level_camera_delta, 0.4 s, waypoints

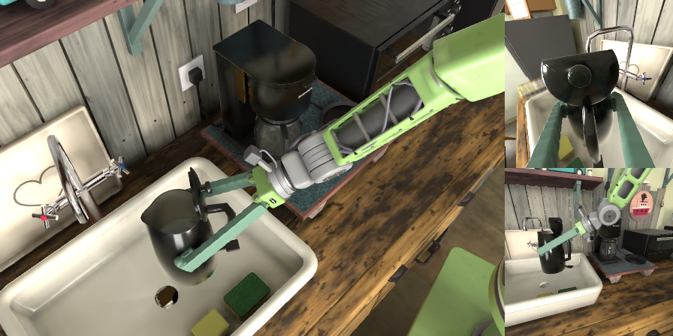R -155 787 448, -85 50 -18, -20 0 98, 119. Camera 966, -2 79 61, 100 2 0

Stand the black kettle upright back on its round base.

R637477548501508499491
